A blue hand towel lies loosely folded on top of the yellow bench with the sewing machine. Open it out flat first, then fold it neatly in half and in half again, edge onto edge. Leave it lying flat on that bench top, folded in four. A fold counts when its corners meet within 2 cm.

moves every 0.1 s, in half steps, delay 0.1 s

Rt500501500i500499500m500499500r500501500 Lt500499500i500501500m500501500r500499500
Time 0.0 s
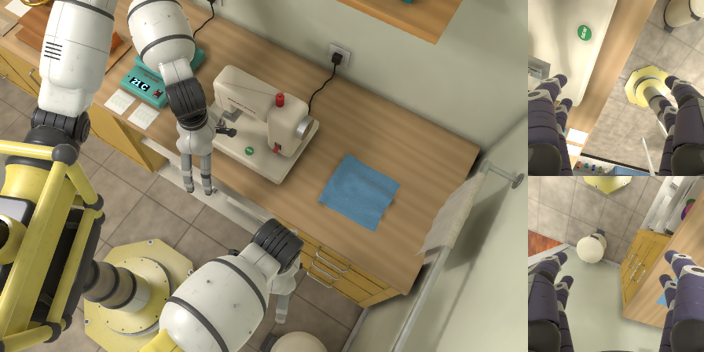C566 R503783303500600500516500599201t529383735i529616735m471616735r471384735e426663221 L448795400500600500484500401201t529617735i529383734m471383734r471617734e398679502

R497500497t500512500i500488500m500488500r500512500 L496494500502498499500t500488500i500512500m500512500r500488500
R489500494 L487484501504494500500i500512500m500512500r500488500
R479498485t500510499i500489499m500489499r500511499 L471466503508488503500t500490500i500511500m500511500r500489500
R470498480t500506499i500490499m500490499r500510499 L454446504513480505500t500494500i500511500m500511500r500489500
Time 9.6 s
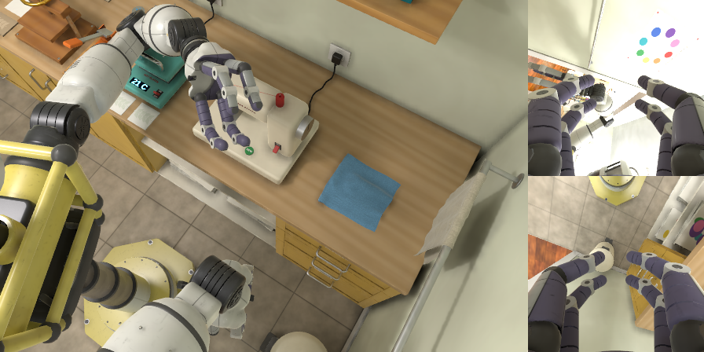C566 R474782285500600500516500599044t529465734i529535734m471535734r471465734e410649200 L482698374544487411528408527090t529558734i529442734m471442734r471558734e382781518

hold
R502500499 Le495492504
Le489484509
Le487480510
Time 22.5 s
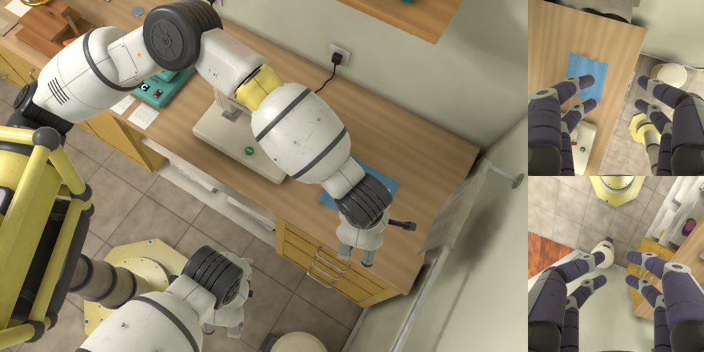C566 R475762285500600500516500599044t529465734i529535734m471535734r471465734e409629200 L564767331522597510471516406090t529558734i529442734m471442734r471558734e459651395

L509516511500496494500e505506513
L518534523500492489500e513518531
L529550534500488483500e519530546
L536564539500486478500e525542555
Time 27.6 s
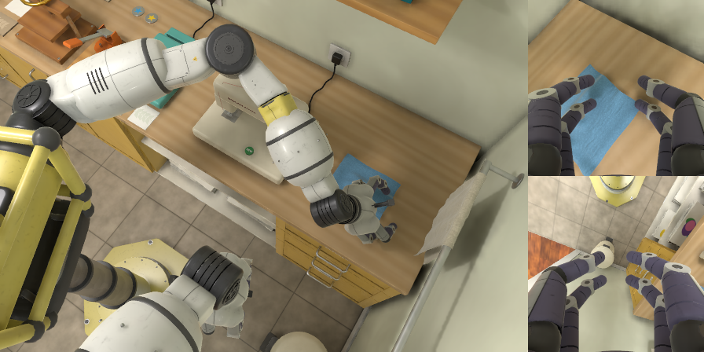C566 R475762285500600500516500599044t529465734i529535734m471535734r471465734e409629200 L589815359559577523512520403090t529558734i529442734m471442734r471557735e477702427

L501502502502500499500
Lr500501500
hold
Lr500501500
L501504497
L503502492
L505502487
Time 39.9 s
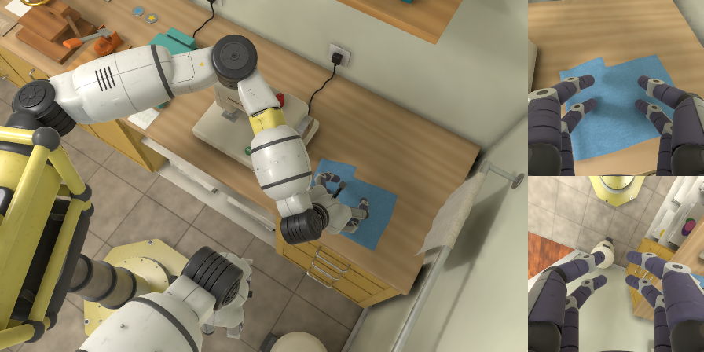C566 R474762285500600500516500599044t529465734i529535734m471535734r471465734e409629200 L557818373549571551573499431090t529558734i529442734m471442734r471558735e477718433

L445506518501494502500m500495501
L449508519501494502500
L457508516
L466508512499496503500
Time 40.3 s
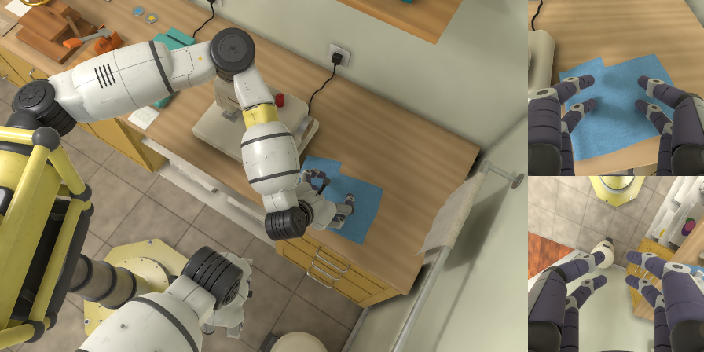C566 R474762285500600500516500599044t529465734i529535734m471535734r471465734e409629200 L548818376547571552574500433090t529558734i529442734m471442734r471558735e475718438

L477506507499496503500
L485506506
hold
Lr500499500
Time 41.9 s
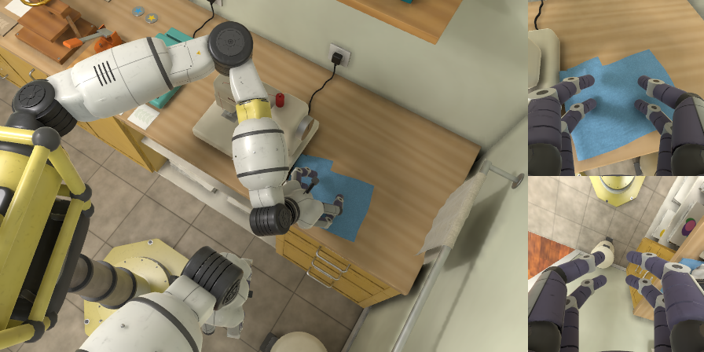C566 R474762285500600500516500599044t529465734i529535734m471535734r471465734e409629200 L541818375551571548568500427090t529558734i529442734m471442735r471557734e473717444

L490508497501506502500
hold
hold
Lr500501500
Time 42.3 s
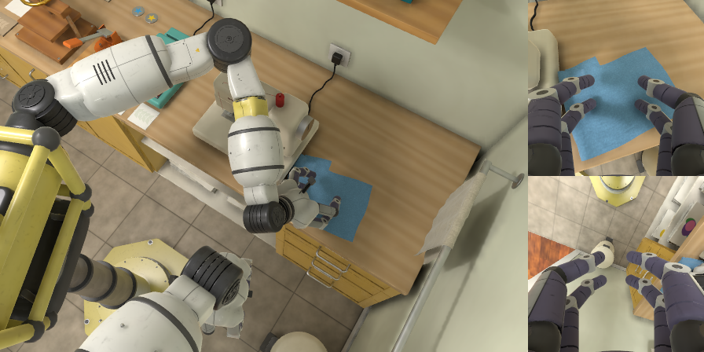C566 R474762285500600500516500599044t529465734i529535734m471535734r471465734e409629200 L540818375553571546566500425090t529558734i529442734m471441735r471558735e473717444

Lm500499500
L502496499500500500500
L506488500
L520480501502506499500m500501500
L536474505507514497500
L549478510514522492500
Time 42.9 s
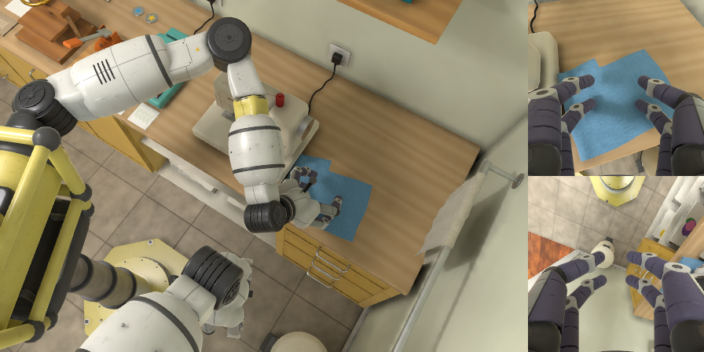C566 R475762285500600500516500599044t529465734i529535734m471535734r471465734e409629200 L543815375555570545564501423090t529558734i529442734m471441735r471558735e473715445

L554490515517528489500
L552500516516530487500
L549502514516530487500
L541506511513524488500
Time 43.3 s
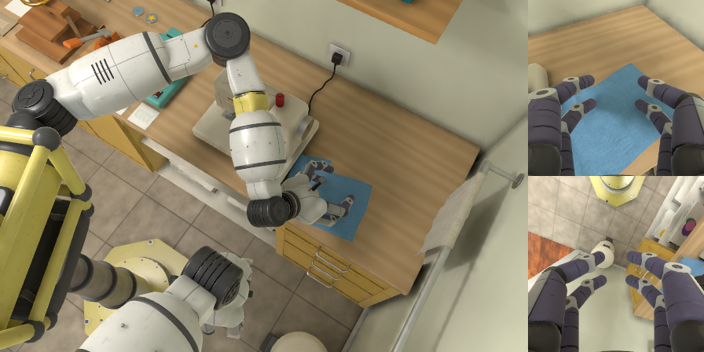C566 R475762285500600500516500599044t529465734i529535734m471535734r471465734e409629200 L556812378569559541546508411090t529558734i529442734m471442735r471558735e472713447

L528516506508516493500
L518524501505510496500
L511526500e503506492
L506518500499502498500e502504495
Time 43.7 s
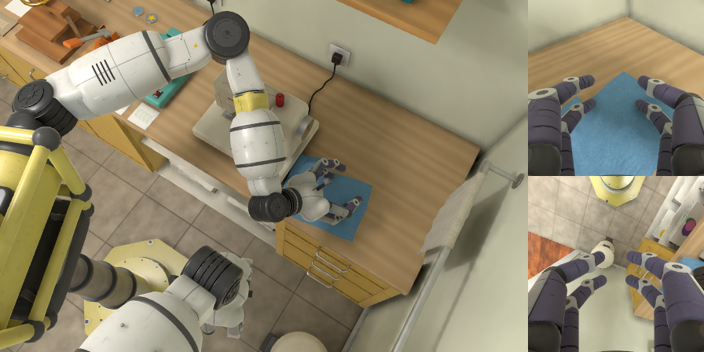C566 R475762285500600500516500599044t529465734i529535734m471535734r471465734e409629200 L561816378574555538539511408090t529558734i529442734m471442735r471558735e472714447

hold
L500508500
hold
hold
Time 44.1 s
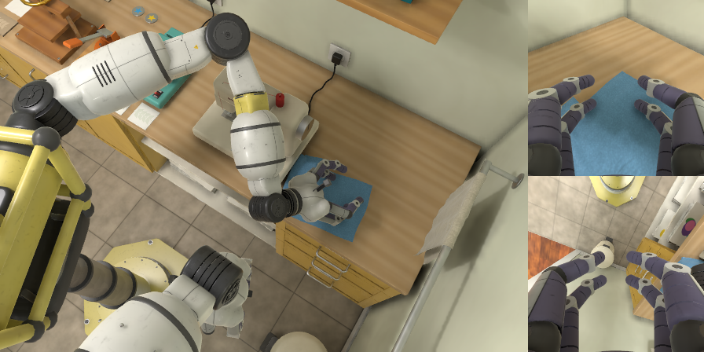C566 R474762285500600500516500599044t529465734i529535734m471535734r471465734e409629200 L561816378575555537539509408090t529558734i529442734m471442735r471556734e472714448

L502506499r500503501
L507506495
L516504487r500504501
L528504480r500505501
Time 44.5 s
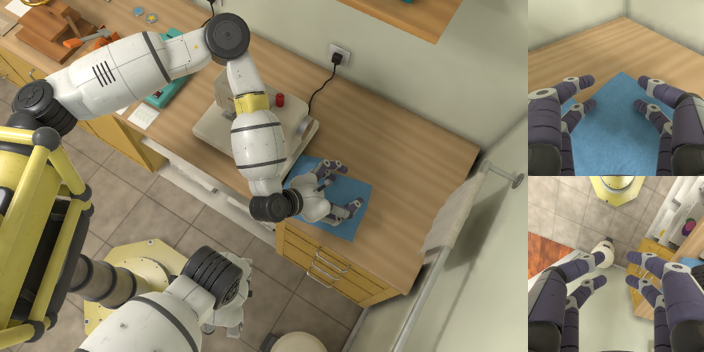C566 R474762285500600500516500599044t529465734i529535734m471535734r471465734e409629200 L563816377575555537538509408090t529558734i529442734m471442735r471555734e472714447

L540504471r500506501
L550504464r500507501
L558506457
L560506456r500507501
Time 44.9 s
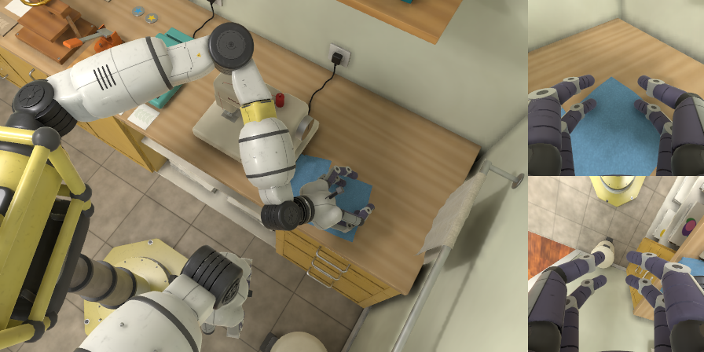C566 R474762285500600500516500599044t529465734i529535734m471535734r471465734e409629200 L575816369574555538539510409090t529558734i529442734m471442735r471556734e475716438

L558506457
L560506456
L562506455r500508502
L560506456
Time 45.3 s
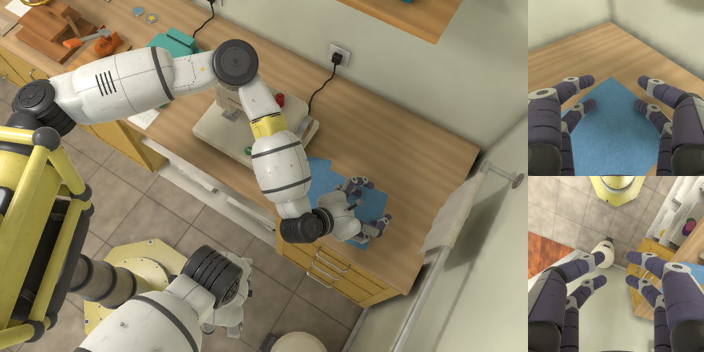C566 R474762285500600500516500599044t529465734i529535734m471535734r471465734e409629200 L586816361574555538540510409090t529558734i529442734m471442735r471557734e479719426

L559506454
L562506455r500507501
L562506455r500507501
L558506457
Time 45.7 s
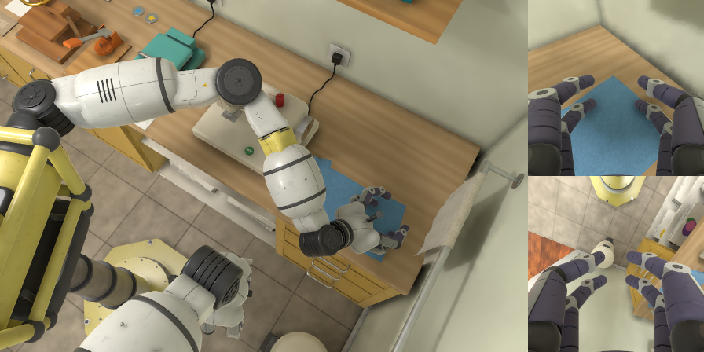C566 R474762285500600500516500599044t529465734i529535734m471535734r471465734e409629200 L599816352574556538540510409090t529558734i529442734m471442735r471558735e481722413

L557506455
L559506454
L554506458r500506500
L544506465
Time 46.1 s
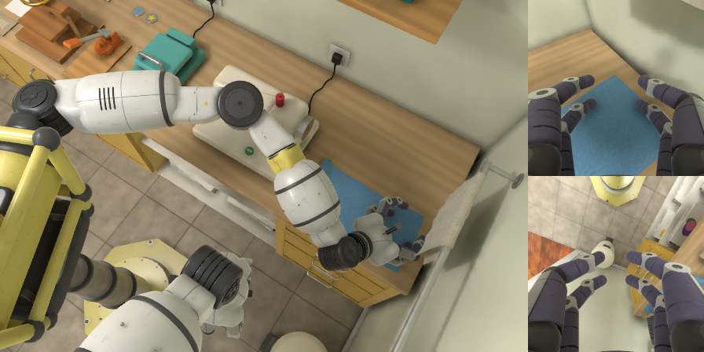C566 R474762285500600500516500599044t529465734i529535734m471535734r471465734e409629200 L610816344574556538540510409090t529558734i529442734m471442735r471558735e481727399

L532506474
L523504482
L513504490
Lr500504500
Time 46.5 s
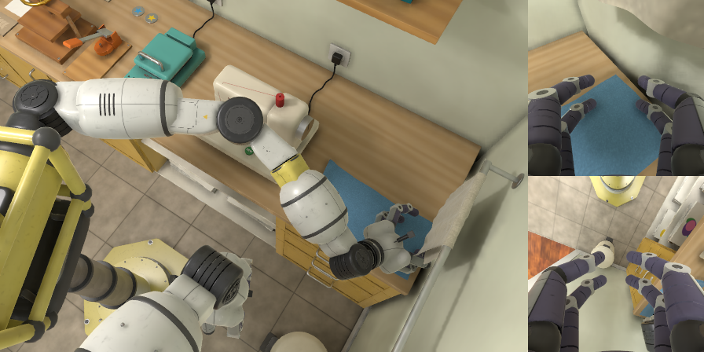C566 R475762285500600500516500599044t529465734i529535734m471535734r471465734e409629200 L616816340574555538539510409090t529558734i529442734m471442735r471561735e481729392

Lr500502500
Lr500501500
Lr500500501
L498496501
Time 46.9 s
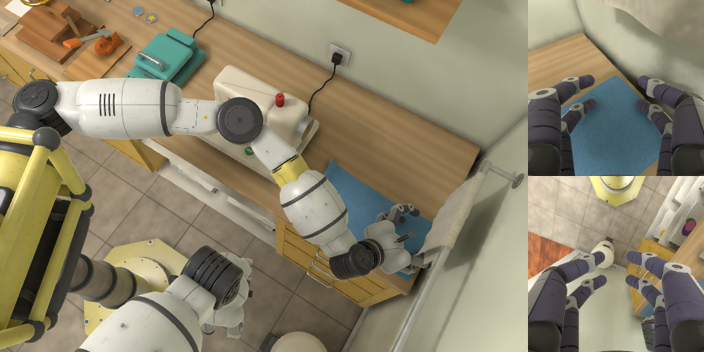C566 R475762285500600500516500599044t529465734i529535734m471535734r471465734e409629200 L616816340575555537539509408090t529558734i529442734m471442735r471561735e481729393

L493490503r500499500
L479486511r500498500
L458484519r500497499
L444486527
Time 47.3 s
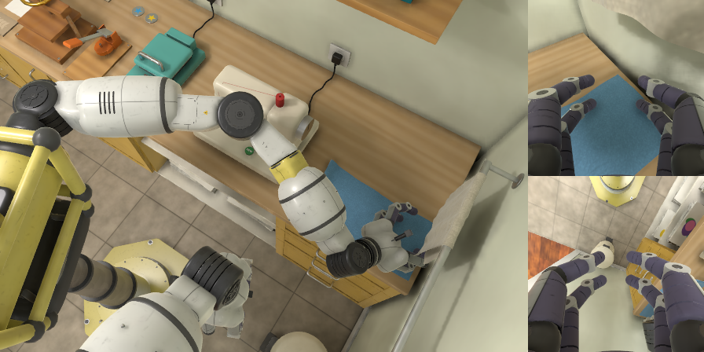C566 R475762285500600500516500599044t529465734i529535734m471535734r471465734e409629200 L610813342575554537538509408090t529558734i529442734m471442735r471559735e481726399

L433494532500498500500r500498500
L431502532r500499500
L433504532
L442508528
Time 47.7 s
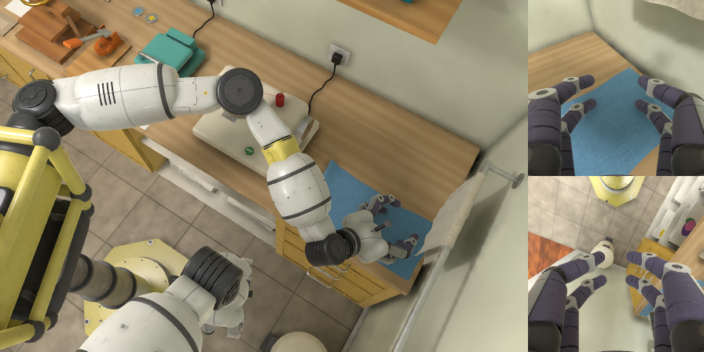C566 R475762285500600500516500599044t529465734i529535734m471535734r471465734e409629200 L597812348576554536538508408090t529558734i529442734m471442735r471558735e481721413

L459512521503498501500
L476518514
L486520508
L493514505
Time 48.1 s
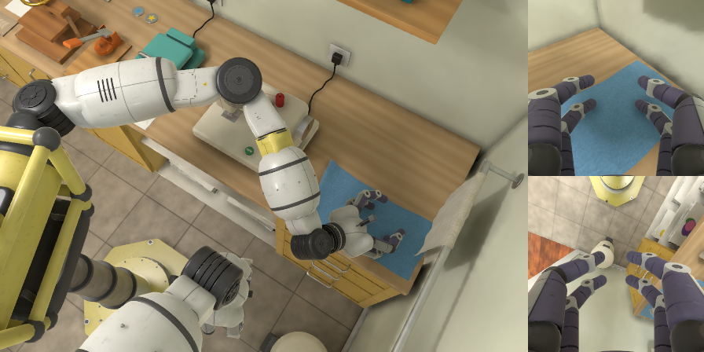C566 R475762285500600500516500599044t529465734i529535734m471535734r471465734e409629200 L591816352576553537538509408090t529558734i529442734m471442735r471558735e480722417

hold
hold
L500502500
hold
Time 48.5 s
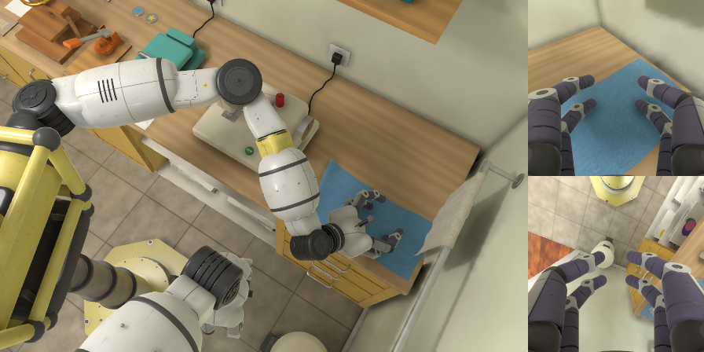C566 R475762285500600500516500599044t529465734i529535734m471535734r471465734e409629200 L590816352576554537539509408090t529558734i529442734m471442735r471558735e480722417

L504504498
L509504494
L521504489
L537502480
L548504476
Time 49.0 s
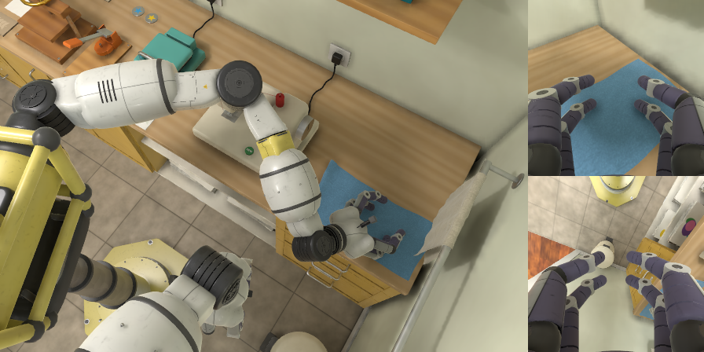C566 R474762285500600500516500599044t529465734i529535734m471535734r471465734e409629200 L594816350575554538539509408090t529558734i529442734m471442735r471555734e481724413

L550504473r500503501
L540504477r500505501
L530502483
L516502491r500506501
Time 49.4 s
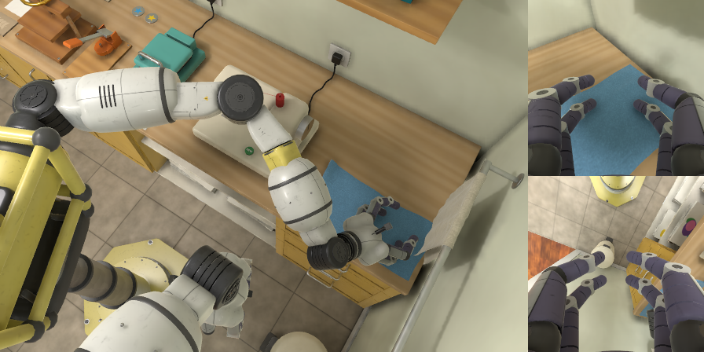C566 R474762285500600500516500599044t529465734i529535734m471535734r471465734e409629200 L603816345575554538540510409090t529558734i529442734m471442735r471555734e481726405

L507504497r500506501
Lr500506501
hold
Lr500506501
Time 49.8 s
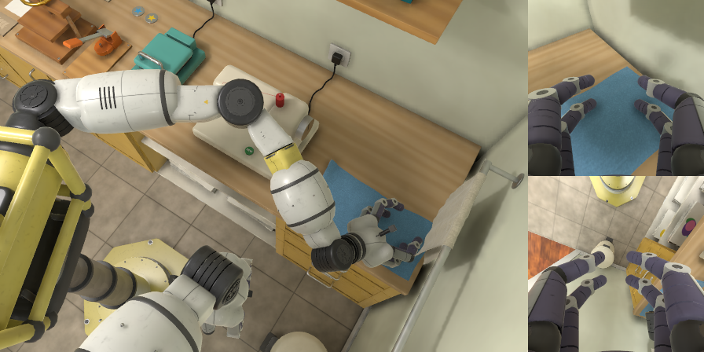C566 R474762285500600500516500599044t529465734i529535734m471535734r471465734e409629200 L604816345575554538539509408090t529558734i529442734m471442735r471557734e481726404

L498496501500500500500
L496486502r500506501
L489470505497498503500t500488500i500512500m500512500r500489500
L475456508493494509500r500488499
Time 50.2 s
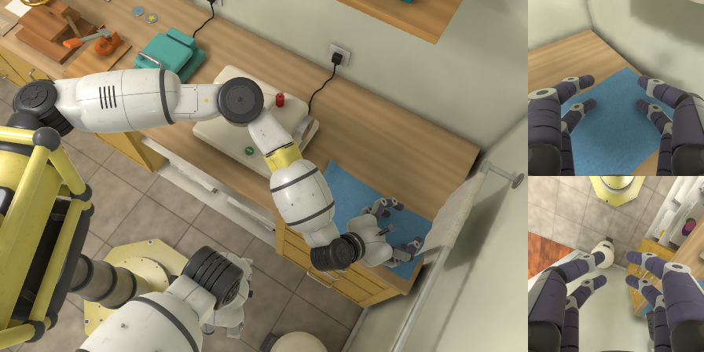C566 R475762285500600500516500599044t529465734i529535734m471535734r471465734e409629200 L603814345575555537539509408085t529555735i529444734m471444735r471560735e481724406

L466452512485488517500t500488500i500512500m500512500r500488499
L463462511480484521500t500488500i500512500m500512500r500487500
L463472511479480524500t500490500i500511500m500512500r500488500
L462478507478480524500t500495500i500505500m500505500r500489500
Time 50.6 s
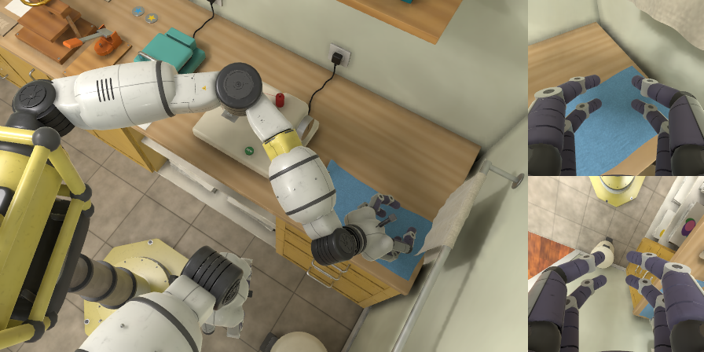C566 R475762285500600500516500599044t529465734i529535734m471535734r471465734e409629200 L596806347565566537546504411056t529540735i529458734m471458735r471544735e481718413

L462478507478480524500t500498500i500504500m500504500
L463478511478480524500t500498499m500503499r500498499
L463478511478480524500t500494499i500508498m500509498r500494498
L463478509478480524500t500498499i500502499m500503499r500497499
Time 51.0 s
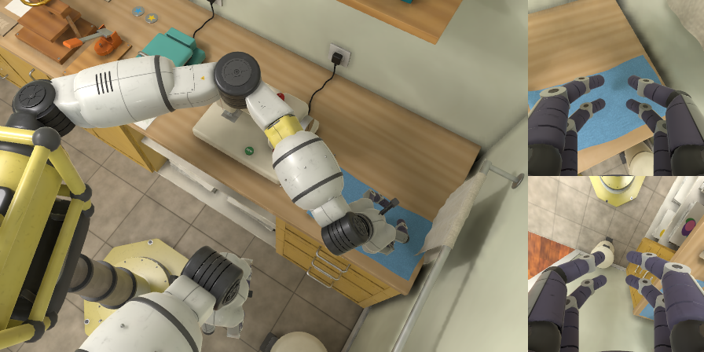C566 R475762285500600500516500599044t529465734i529535734m471535734r471465734e409629200 L587803348548581532557498418046t529536734i529464734m471464734r471536734e480716418

L461478510478480524500t500496500i500506499m500506499r500493499
L461480510478480524500t500503501i500497501m500496501r500502501
L463482511478480524500
L463482511478480524500i500496501
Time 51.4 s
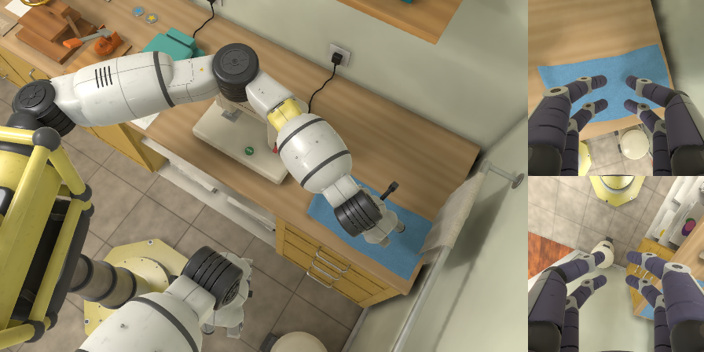C566 R475762285500600500516500599044t529465734i529535734m471535734r471465734e409629200 L578799350530592523569496427040t529534734i529467734m471468734r471533733e479716423

L463480511478482524500r500502501
L461480511478482524500
L463482511478482524500
L465484510479484524500
